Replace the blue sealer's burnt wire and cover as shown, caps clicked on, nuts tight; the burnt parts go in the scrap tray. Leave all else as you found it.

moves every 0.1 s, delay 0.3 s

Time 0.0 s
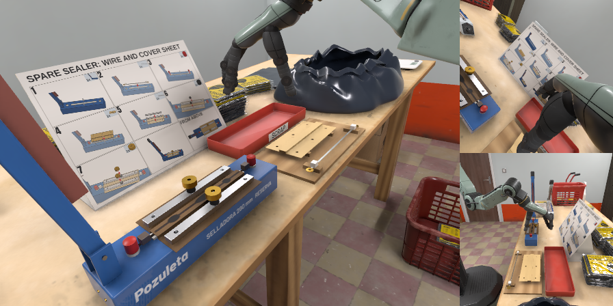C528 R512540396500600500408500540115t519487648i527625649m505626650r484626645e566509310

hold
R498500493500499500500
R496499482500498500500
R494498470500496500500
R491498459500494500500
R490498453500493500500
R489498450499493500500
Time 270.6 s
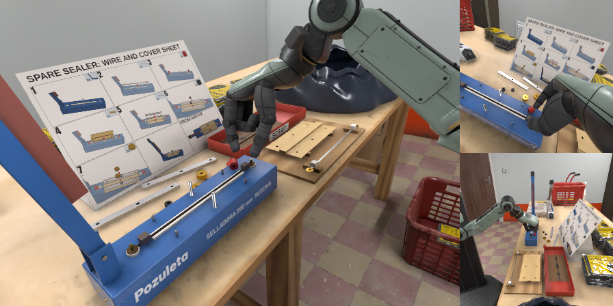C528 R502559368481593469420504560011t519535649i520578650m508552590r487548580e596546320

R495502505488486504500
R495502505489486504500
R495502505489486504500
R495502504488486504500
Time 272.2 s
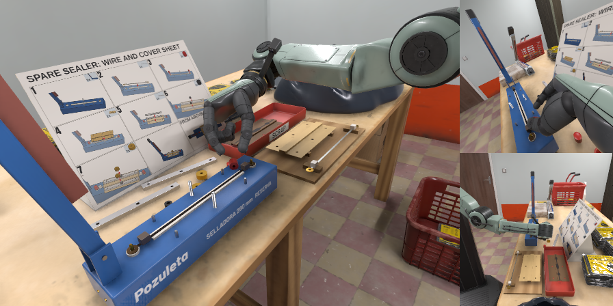C528 R496560372507557418400500492011t519535649i520578650m508552590r487548580e574520357

hold
R500506499
R500513500
R500513500
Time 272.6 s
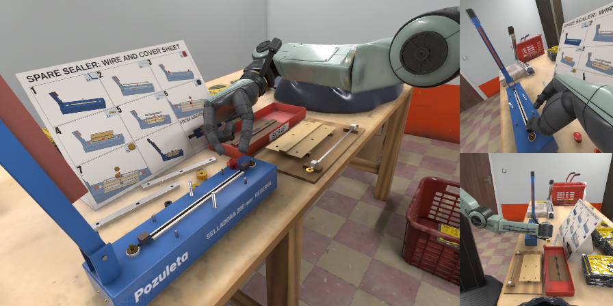C528 R496560372507558419400500492011t519535649i520578650m508552590r487548580e574520357

R500510500
R500508500
R500506500
R500504500
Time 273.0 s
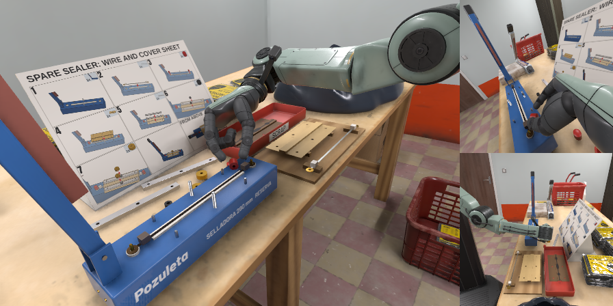C528 R496565372507557418400500492011t519535649i520578650m508552590r487548580e573519357

hold
R500501500
hold
Rt499502499i500499500
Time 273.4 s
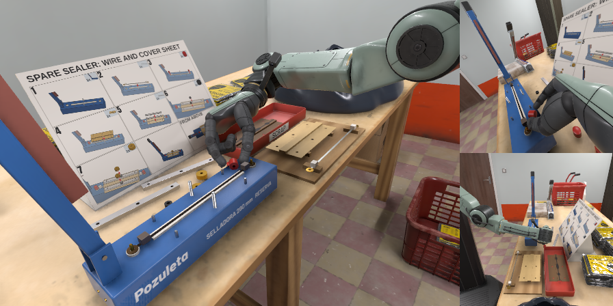C528 R496567372507557418400500492011t520535649i520578650m508552590r487548580e573518358

Rt499506499i501496500
hold
Rt499504500i501496500
Rt499498500i500496500
Ri500496500
Rt499501500i499500500
Rt500509498i501494498m500500498r500500498
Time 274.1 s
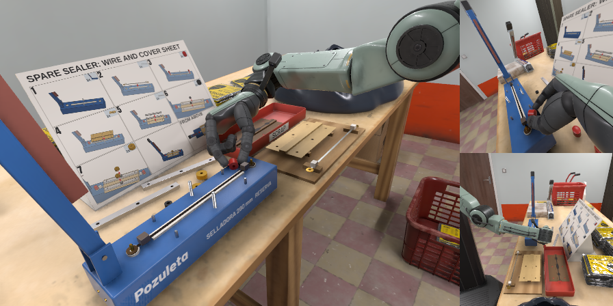C528 R496567372507558419400500492006t521538649i522574650m508552590r487548580e573518358

Rt500517496i502488496m500499496r500500496
Rt501521494i503483494
Ri503485494m500500496r500500496
Rt501520493i503484494m500500496r500500497
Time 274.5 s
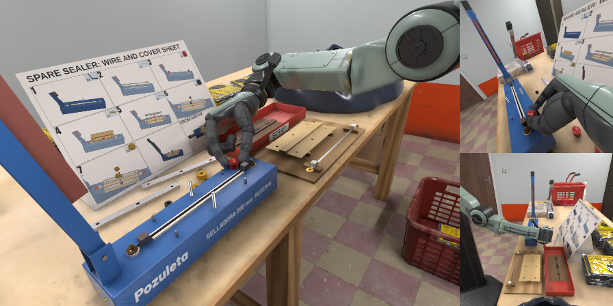C528 R496567372507558419400500492005t521538649i521572650m508552589r487548579e573518358

Rm500500496r500500497
Rm500500496r500501497
Rt501519494m500500496r500501497
Rt501516495i501487495m500500496r500501497
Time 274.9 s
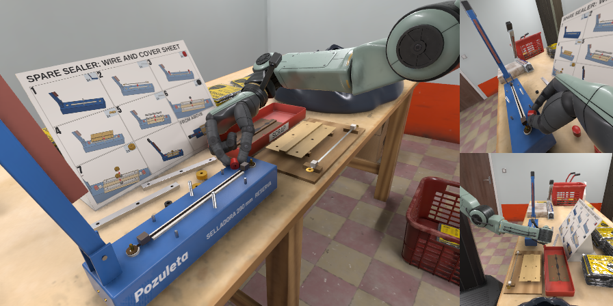C528 R496567372507558419400500492002t521539649i522570649m508552584r487548574e573518358

R500498500t501515496i501488496r500501497
R500493500t501517495i502485495m500501498
R500489500t501511497i501491497m500501498r500501498
R500488500t501508498i501493498m500501498r499502499
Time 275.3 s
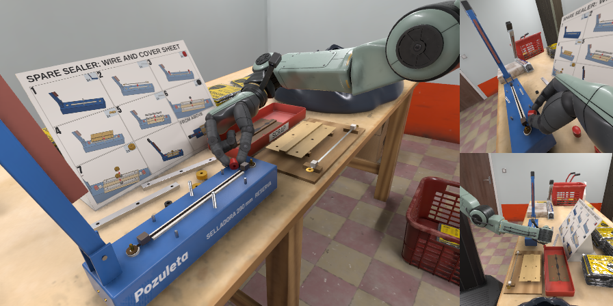C528 R496567372507558419400500492002t520540648i522570649m508552579r487549570e573518358

R501488499m500502498
R500489499499500500500t502508498m500501499
R500492500
hold
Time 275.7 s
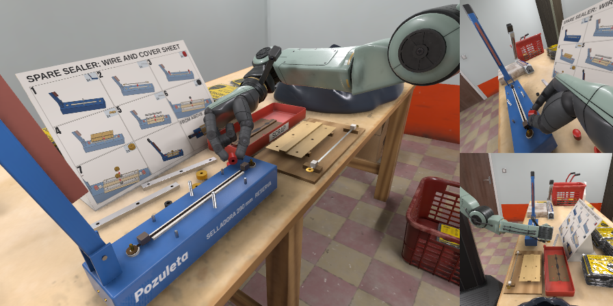C528 R496563372507558419400500492003t520540648i521571650m508553576r487551568e574519357

hold
hold
hold
R500499500
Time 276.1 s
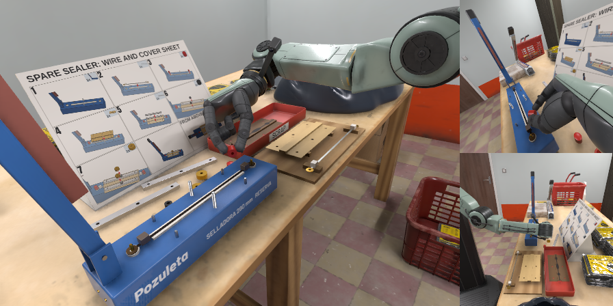C528 R496560372507557418400500492004t520540649i521572650m508554575r486552568e574520357

hold
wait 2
R496493503506499502500
R492486505511497504500
R488485503514496505500
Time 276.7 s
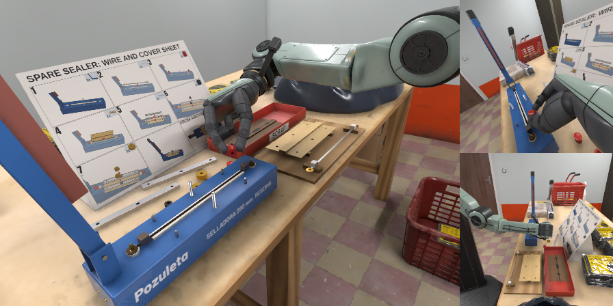C528 R496560372507557418400500492004t520540649i521572650m508554575r486552568e574520357

R485488498516495506500
R481494491516495506500
R479499485516496506500
R478502482516496506500
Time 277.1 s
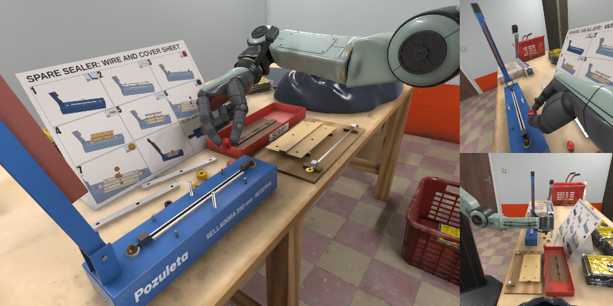C528 R492556374507568427401497488004t520540649i521572650m508554575r486552568e573519356

R478502482517495507500
R478502482517495507500
R478502482516496506500
R479503481516496506500
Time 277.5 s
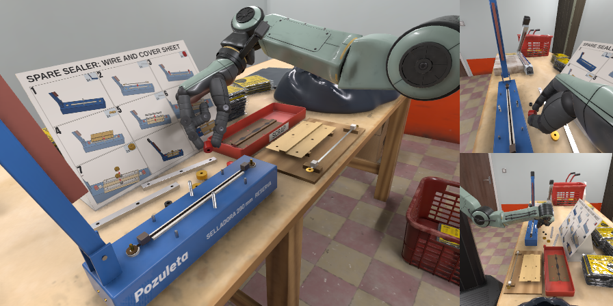C528 R483556369504585447402492480004t520540649i521572650m508554575r486552568e569522349

R479503482517495507500
R479503482517495507500
R479503481516496506500
R478503481516496506500
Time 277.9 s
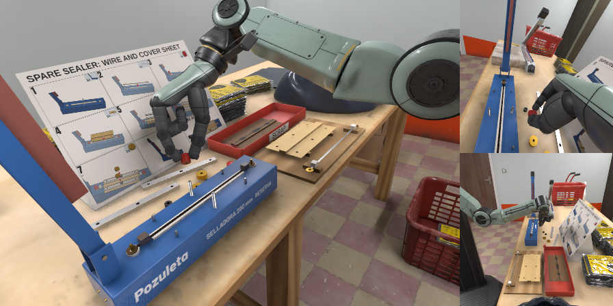C528 R473557362499596471405490470004t520540649i521572650m508554575r486552568e566526340

R479504482517495507500
R479504482517495507500t501510497i501491497
R479504482517496507500t502512496i502489496
R479504482517496506500t501510497i501491497
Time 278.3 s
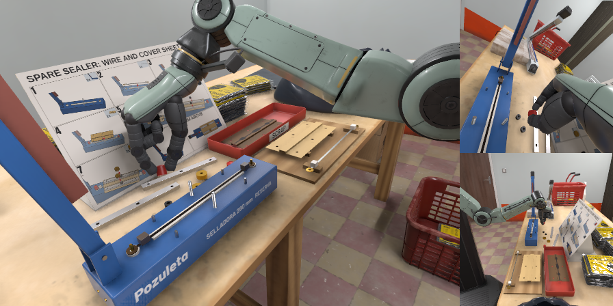C528 R463559356492600496408491461004t520540649i521572650m508554575r486552568e564528332

R479505482516495506500t502512497i502489497
R479505482516495507500t502514496i502487496
R480507482516496507500t502515495i502485495
R484510485514496506500t502517494i503483494
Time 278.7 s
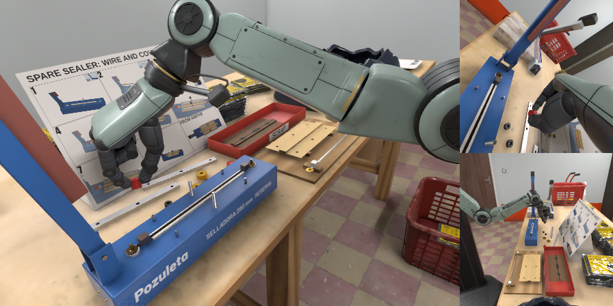C528 R453561349482596521412494453003t520541648i521571650m508554575r486552568e563531323

R489516489510497504500t502518494i503482494
R493523494506499502500t502517494
R496527497503499502500
R499527500
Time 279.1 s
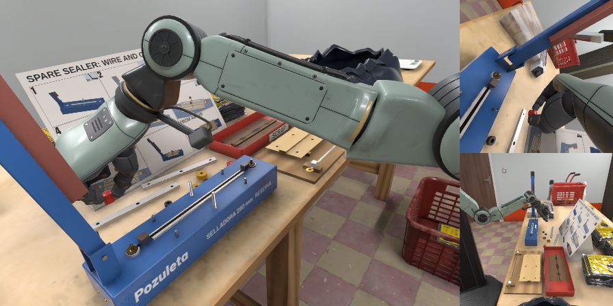C528 R444563343472587541416499446002t521541648i521572650m508554575r486552568e562532315

R501524500
R501517500
R501511500t502514496i502485495
R501508500t501508498i501490497r500500499
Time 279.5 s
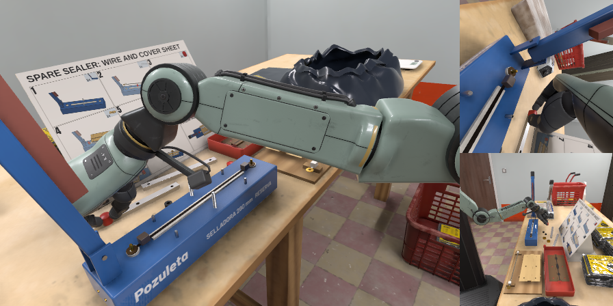C528 R441574341470584545417500444002t521541648i521571650m508554575r486552568e564534313

R501507500t501507498i501492497
R500504500i501492498
hold
R500501500i501493498
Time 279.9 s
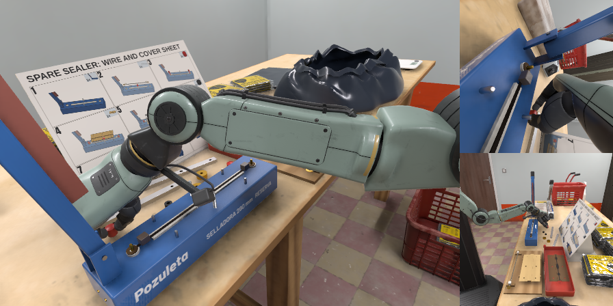C528 R441580341469584545417500444003t520541648i521571650m508554575r486552567e565534313

hold
hold
Rt502510497i502491497r500500501
Rt502512496i502489496
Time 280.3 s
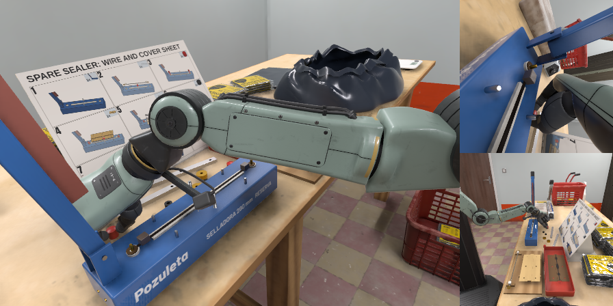C528 R441581341469584545417500444003t520540648i521571650m508554575r486552567e565534313

Rt502514496i502487496
Rt501511497i501489497
Rt500503499i500497499
Rt500499500i500501500
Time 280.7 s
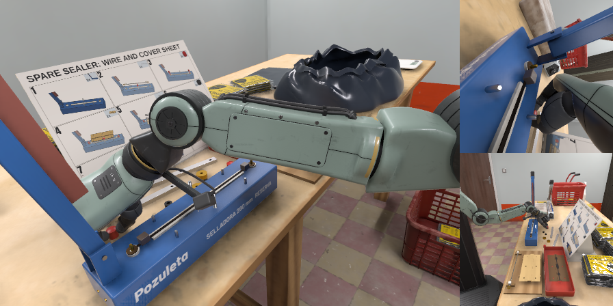C528 R441581341469584545417500444003t521541648i522571650m508554575r486552567e565534313

hold
Rt500499500i500501500
Ri500501500
Rt501497500i500503500
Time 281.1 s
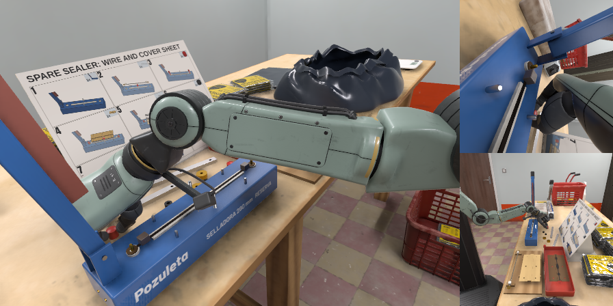C528 R441581341469584545417500444005t520539648i521572650m508554575r486552568e565534313

Rt500493500i499508500m500498503r500498503
Rt500491500i499511500m500499505r500499506
Rt499494500m500499509r500499506
R500499500i499503500m500500510r501499507
Ri500499500r501499505
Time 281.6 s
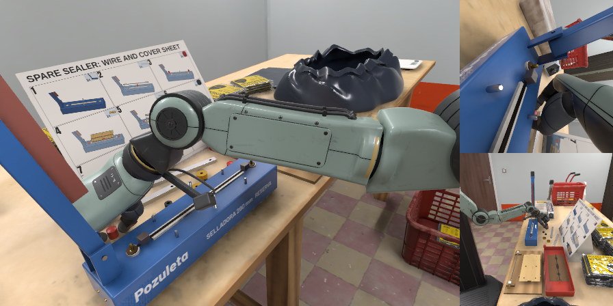C528 R441581341469584545417500444010t521536648i521576650m508553576r486551568e565534313

Rm500500503r500499505
Rm499500502
Rm499500502
hold
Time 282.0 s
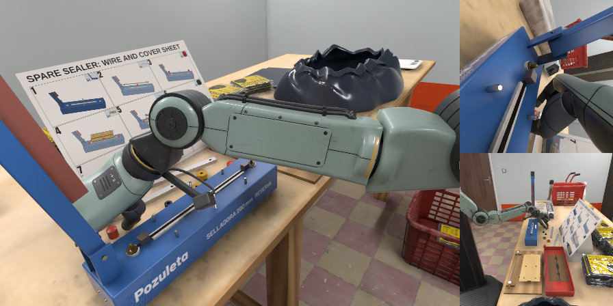C528 R441581341469584545417500444019t520530648i520584650m508552587r487549577e565534313

hold
R500490500
R500481500
R501479501498502499500
R503480502495505497500
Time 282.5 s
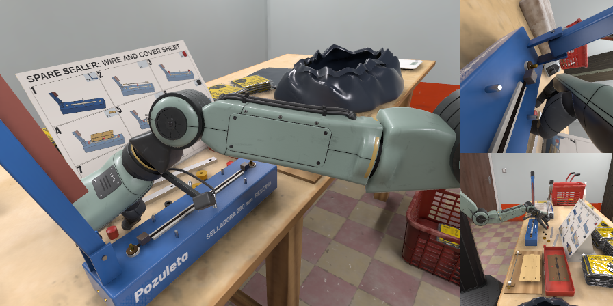C528 R441581341469584545417500444019t520530648i520583650m508552589r486549580e565534313

R504480504492508496500
R505480505489510495500
R506480505488511494500
R506480505488512494500
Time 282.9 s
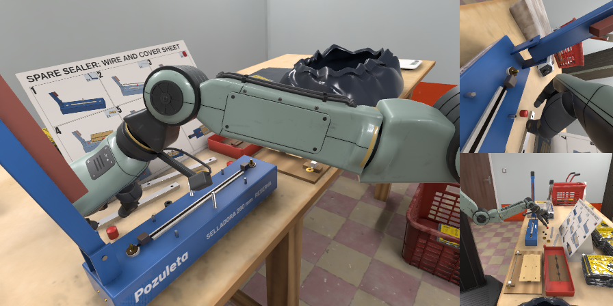C528 R442573341472586543415499447019t520530648i520583650m508552589r486549580e563533314

R506481505488511494500
R506481505489511494500
R505485505490509495500
R503489503493506496500
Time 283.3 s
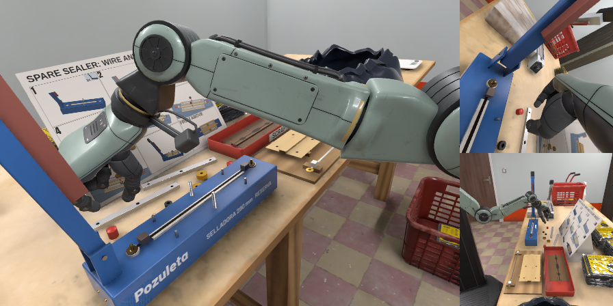C528 R445565343485594531407498462019t520530648i520583650m508552589r486549580e560530316

R502495501496503498500
hold
R501500500
hold
